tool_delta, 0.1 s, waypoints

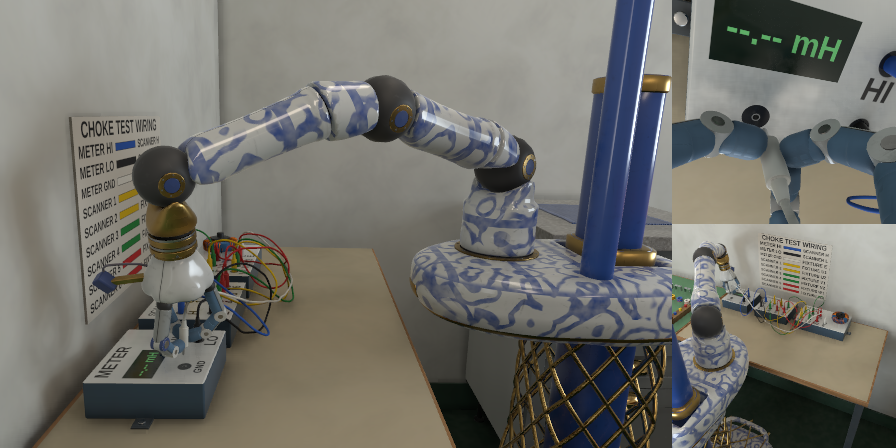R -205 325 675, 1 97 23, 22 -22 95, 6, tips 0 -19 131, 6 3 131, -6 4 130. Base. Camera 1210, 1 21 98, 100 -3 0

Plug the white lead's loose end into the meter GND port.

R498496507497501499494t500508494i494499498m512491486 B500501500
